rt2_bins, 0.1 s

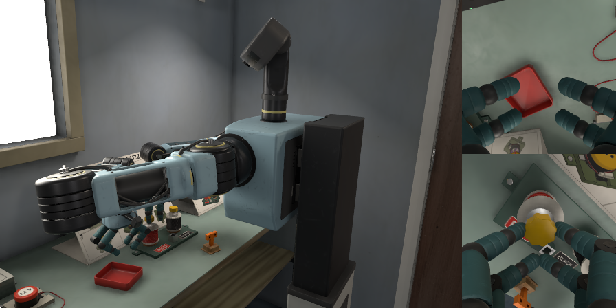R 473 -8 106, 0 0 -100, 64 -77 0, 24, tips 18 -19 130, 19 21 131, -19 6 126, -19 -5 126. L 351 242 131, 0 0 -100, 23 97 0, 32, tips 19 24 109, 19 -24 109, -19 -24 110, -19 24 109. Base. Camera -341 834 622, 51 -82 -24, -85 -53 3

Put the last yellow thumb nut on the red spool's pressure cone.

0 127 131 128 128 128 83 235 128 128 128 128 128 128 128 128 128 128 128 128 128 128 128 128 128 128 182 128 128 128 128 128 128 128 128 128 128 128 128 128 128 128
